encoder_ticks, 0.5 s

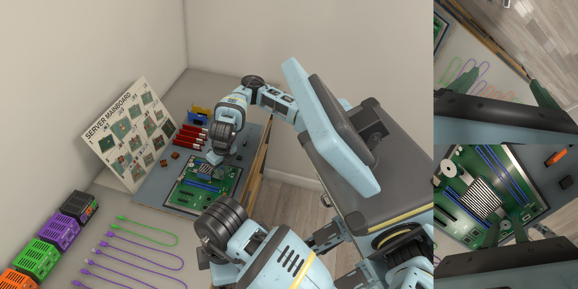R joints 118 63 -85 124 -89 93 119, 425 -281 72, 0 0 -100, -85 -53 0, 28. L joints 155 33 -102 83 119 -102 50, 526 199 300, 0 0 -100, 0 100 0, 110. Torso joints 373. Base. Camera 585 462 947, -14 -71 -69, -98 18 0
3386,2763,1083,3454,1039,3109,3397,28,3816,2425,884,2993,3399,893,2612,110,373,0,0,2048

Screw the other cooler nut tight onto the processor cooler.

3378,2761,1088,3455,1035,3111,2659,28,3814,2426,884,2995,3398,894,2613,110,375,0,0,2048
